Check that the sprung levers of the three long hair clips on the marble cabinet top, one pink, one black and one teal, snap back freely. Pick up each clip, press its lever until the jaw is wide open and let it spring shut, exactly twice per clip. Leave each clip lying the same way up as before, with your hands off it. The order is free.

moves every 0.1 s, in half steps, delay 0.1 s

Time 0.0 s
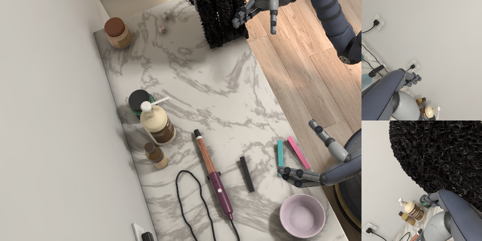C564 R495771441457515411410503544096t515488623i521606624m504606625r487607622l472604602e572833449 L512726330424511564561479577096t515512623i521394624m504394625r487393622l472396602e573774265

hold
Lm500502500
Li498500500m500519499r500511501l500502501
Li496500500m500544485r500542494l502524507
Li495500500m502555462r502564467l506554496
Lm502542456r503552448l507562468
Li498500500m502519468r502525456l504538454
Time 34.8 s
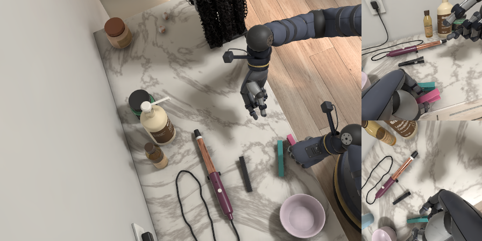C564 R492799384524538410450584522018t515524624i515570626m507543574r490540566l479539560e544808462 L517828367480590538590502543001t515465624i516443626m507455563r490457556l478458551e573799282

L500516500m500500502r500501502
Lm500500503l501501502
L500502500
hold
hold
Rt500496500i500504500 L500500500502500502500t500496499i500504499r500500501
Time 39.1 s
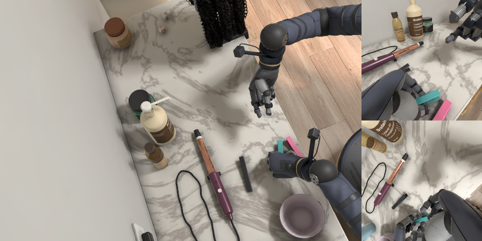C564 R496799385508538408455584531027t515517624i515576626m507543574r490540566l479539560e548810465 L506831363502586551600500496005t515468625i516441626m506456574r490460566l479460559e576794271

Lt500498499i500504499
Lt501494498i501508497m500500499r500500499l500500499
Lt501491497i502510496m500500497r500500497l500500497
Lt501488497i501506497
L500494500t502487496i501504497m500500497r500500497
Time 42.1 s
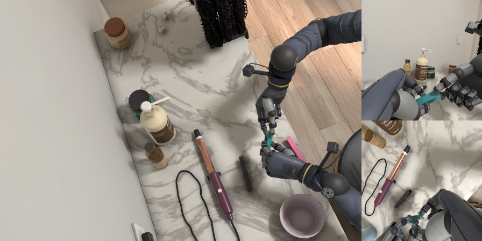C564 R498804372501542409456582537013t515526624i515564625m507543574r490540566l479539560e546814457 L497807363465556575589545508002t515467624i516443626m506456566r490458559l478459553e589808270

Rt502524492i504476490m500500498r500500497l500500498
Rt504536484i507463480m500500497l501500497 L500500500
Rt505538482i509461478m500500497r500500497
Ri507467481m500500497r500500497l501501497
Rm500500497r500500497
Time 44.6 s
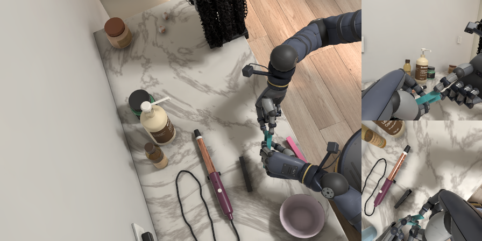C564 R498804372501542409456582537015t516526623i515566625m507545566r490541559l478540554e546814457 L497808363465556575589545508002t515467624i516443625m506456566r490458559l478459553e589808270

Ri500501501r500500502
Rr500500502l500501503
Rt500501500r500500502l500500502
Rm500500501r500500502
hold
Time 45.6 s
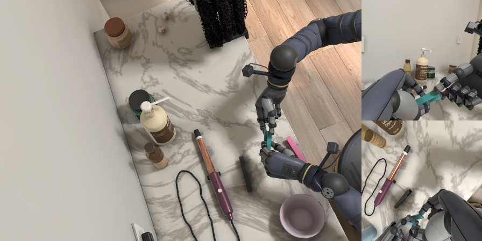C564 R498804372501542409456582537013t515527624i516566626m506543574r490540566l478539560e546814457 L497808363465556575589545508002t516467624i516443625m506456566r490458559l478459553e589808270

Rt500505499i500493498
Rt502522493i503479492m500500498r500500498l501501498
Rt504538484i506467483m500500497r500500497l501500497
Rt505541481i508464480m500500497
R500500502498500500500t504534483i507467481m500500497r500500497l501500497 Lt499495499l501501501
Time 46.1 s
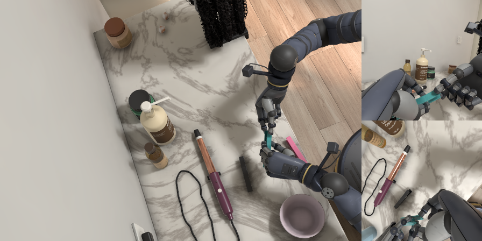C564 R498804372501542409456582537001t516535622i516558624m506543572r490540564l479539558e546814457 L497807363465556575589545508002t516467624i516443625m506456566r490458559l478459553e589808270

R498502502496498500500i507468481m500500497r500500497
R498504502494496500500m500500497l501500498
R498504502m500500497r500500497l500500498
Rm500500497l500500498
R500500502498500500500 Lt500493498i501507498
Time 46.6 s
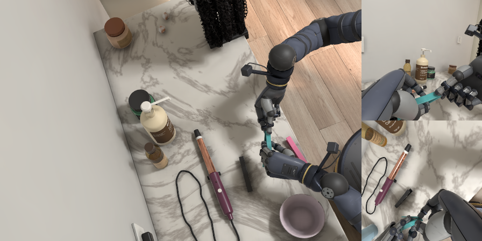C564 R498805373503539408455583534000t516538622i516555623m506544568r490540560l479539555e547815458 L497808363465556575589545508002t515467625i516443625m506456566r490458559l479460554e589808270

Rm500500497r500501498l500501498 Lt500492498i501508498m500500499r499500499l500499499
Lt500492497m500500498r499500498
R500500500
Rm500501498r499501499l500501499 Lm500500498r500499498l500499499
R500498500502500500500t503523489i505475487m500501499r500501499
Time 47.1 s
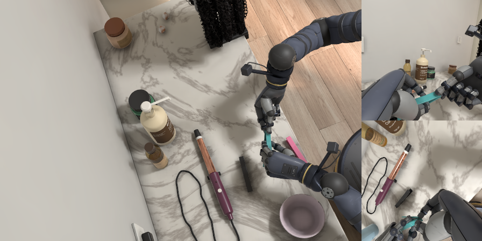C564 R498805373503538408455583533000t516538622i516555623m506544564r490541557l479540552e548815458 L497808363465556575589545508002t515467624i516444626m507456565r490458558l479459553e589808270

R502496498504502500500t501509497i502491497r500501500
R504492498506504502500t500499500i500501500m500499501r500499501l500499501
Rt500498500i500502500 Lt499493498i501506498
R502498498502502500500t500499499i500499498 Lt499495499i501505498m500500501r500501501l500501501
R500500500t500502498i500496498 Lm500500502
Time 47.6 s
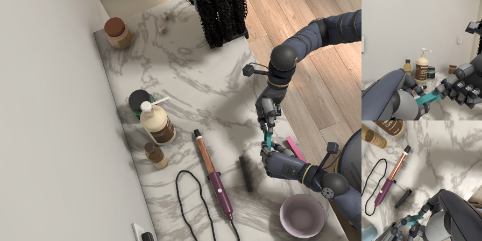C564 R498804372501541409455582537009t516530624i516565626m507544564r490541557l478540552e546814457 L497807362465556575589545508002t515466624i516444626m507456564r490457557l478458552e589808270

Rt500496500i500502499m500500505r500500502l501499502 Lt500495499r500501502
Rt500495501i500504500m500500504r500501505l501498503 Lm500500502l501500501
Rt500494501i500506500l501499505
Rt500497501i500503501m500500506r500500503
R500498504500498500500r500500502
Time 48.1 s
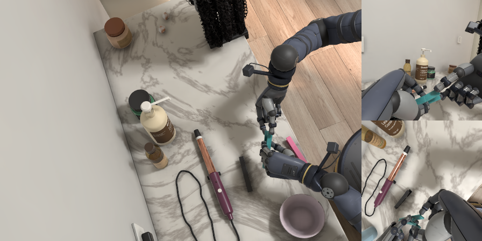C564 R498804372501542409456582537017t515524624i515569625m507544568r490541562l479538556e546814457 L497808363465556575589545508002t515467624i516443626m507456566r490458559l479459553e589808270

R500488528498494500500t500501500m500500505r500500502l500500502
R495478554496492498500t500501500r500500502
R489476561494492498500r500500502 L506504502
R487482551494492498500l500501501 L510510503496500498500
R491490527r500499501 L516520501487502489500
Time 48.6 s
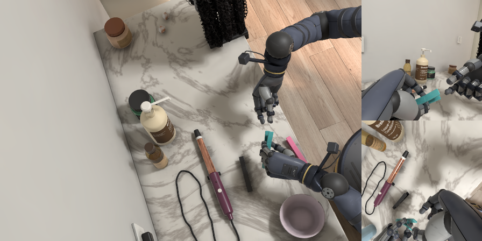C564 R497800382505539408455583533018t515524624i515570626m507543574r490541565l479538559e548811463 L497808363465556575589545508002t515467624i516443625m507456567r490458559l479459553e589808270

R496496508 L522526503481502479500
L524532503477502475500t501494498
L522538505474502473500e469456492
L518540505472500474500t501493498i501507498e466458500
L512542505472500474500t501495499i501506499
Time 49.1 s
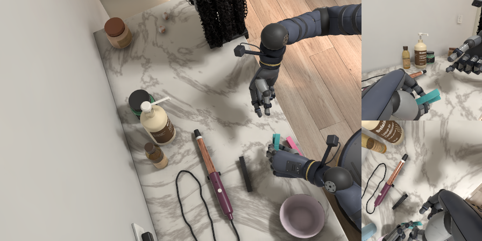C564 R496799385507538408455584531018t515524624i515570626m507543574r490540566l478539560e549810465 L503816363477573564596529500002t515466624i516443626m507456567r490458559l479459553e585801268

L506544504474502473500
L502542502475502475500
L500534504477502477500t501493498
L498528502481502481500t501492498i501507497m500500499r500500499
L498520500489500489500t501494499i501505498
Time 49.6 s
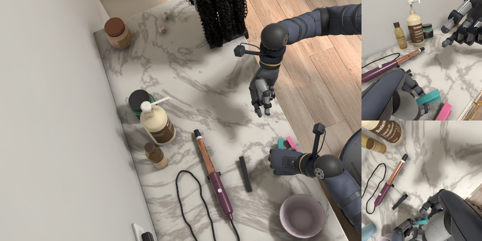C564 R496799385507538408455584531018t515524624i515570626m507543574r490540566l478539560e549810465 L506828363497589545600506495002t515467624i516444626m507456567r490458559l479459553e575793272

L500512500496500496500
L500506500m500500501
Li500505498r500500501
L500502500
hold
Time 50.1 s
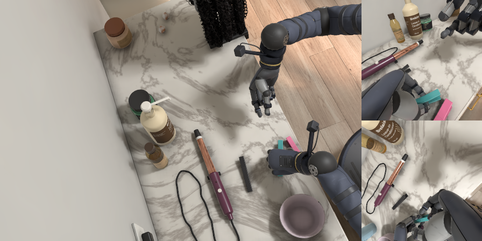C564 R496799385507538408455584531018t515524624i515570626m507543574r490540566l478539560e549810465 L505831363502591540600500495002t515466624i516443626m507456567r490458559l479459553e573792274

Rt500495500i500504500 Lt501496499i501504499
Rt500493500i500506500 L500502500502500500500t500499500i500502500
L500502500506500500500t500501500i500499500
Rt500497500 L500502500508500500500t500503500i500498500
L500502498508500500500t500504500i500497500
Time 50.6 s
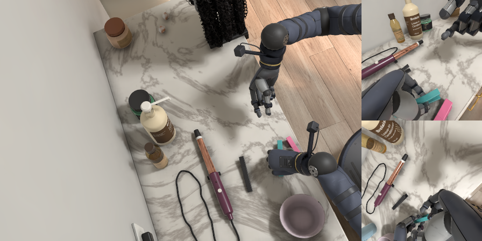C564 R496799385507538408455584531026t515518624i515576626m507543574r490540566l478539560e549810465 L505831363502591542600500495003t515467624i516442626m507455567r490458560l479459554e574792274

L500500498508500500500t500505500i500496500
L500496500506500500500t499514500i499488499m500501503r500500502l500501502
R504498500 L500482500504500500500t499514500m500502504l500501504e498488494
R508496502 L502462500t500507500m500501505l500501504
R514494505 L506434498504500500500t501500500m500501503r500500502l500501504
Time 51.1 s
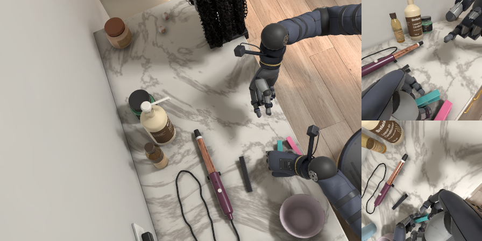C564 R496799385507538408455584531028t515517624i515576626m507543574r490540566l478539560e549810465 L505830363503588547600500495019t514478624i515432625m507457569r490458561l478460555e575792272

R518492507 L512414493508500500500t501497500m500500502r500500502
R520490507 L531412482512500499500m500499502
R520490507 L549420473516500499500t500499500r500500502l501500501e531474448
R520492505e507492516 L564434464518500499500
R520492505e507486524 L568446462518500499500r500501501
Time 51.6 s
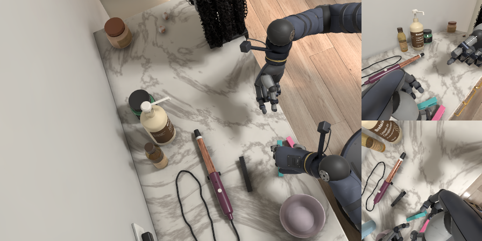C564 R501797387507538408455584531028t515517624i515576626m507543574r490540566l478539560e550810467 L512809360502584555600500495021t515478624i515428625m507456573r490458564l478461559e577785265

R516492505e505484524 L558462469514500499500r500501501
R510494503e503486520 L539476480512502497500
R504498502e503490512 L518488491508502498500r500501501
hold
L500500500
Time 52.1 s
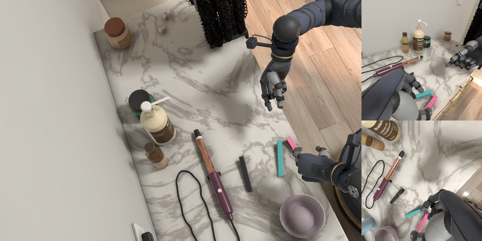C564 R504795388507538408455584531028t515517624i515576626m507543574r490540566l478539560e552807472 L525799354503576565600500495021t515478624i515428625m507456574r490459565l479461560e589784254

hold
hold
hold
hold
hold
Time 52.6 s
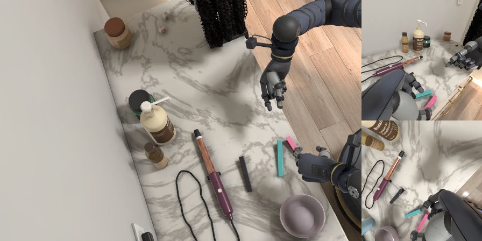C564 R504795388507538408455584531028t515517624i515576626m507543574r490540566l478539560e552807473 L525799354503576565600500495021t515478624i515428625m507456574r490460566l479461560e589783254

hold
hold
hold
hold
hold
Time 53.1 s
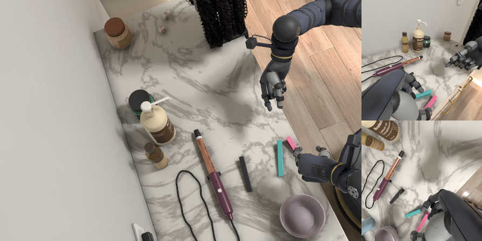C564 R504795388507538408455584531028t515517624i515576626m507543574r490540566l478539560e552807473 L524800354503576565600500495021t515478624i515428625m507456574r490460566l479461560e589783254

done
